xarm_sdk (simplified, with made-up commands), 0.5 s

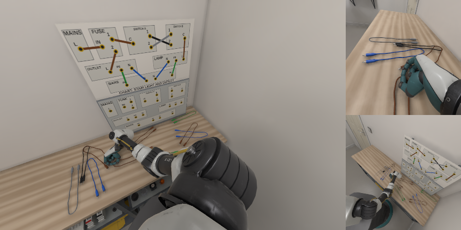R 528 -160 13, -27 38 -88, 82 57 0, 0, tips 18 37 106, 21 49 107, 6 44 68, -10 40 60, -21 39 55. Base. Head -60 43. Camera 34 -76 750, 37 -63 -68, -86 -51 0
arm.set_servo_cartesian([528.2, -160.2, 13.0, 179.9, -27.8, 125.0])
arm.set_gripper_position(0)
arm.move_thumb(17.5, 37.0, 105.7)
arm.move_index(20.9, 48.8, 106.5)
arm.move_middle(6.2, 43.6, 67.7)
arm.move_ring(-9.7, 39.9, 60.4)
arm.move_little(-20.7, 39.4, 54.6)
base.move(0.0, 0.0, 0.0)
head.move(-59.6, 42.6)

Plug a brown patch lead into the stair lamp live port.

arm.set_servo_cartesian([542.1, -66.0, 14.4, 179.9, -27.9, 124.9])
arm.move_thumb(17.8, 41.9, 103.9)
arm.move_index(20.5, 45.1, 105.0)
arm.move_middle(6.2, 44.6, 63.9)
arm.move_ring(-9.7, 41.0, 57.4)
arm.move_little(-21.0, 40.4, 51.7)
base.move(0.0, 0.1, 0.0)
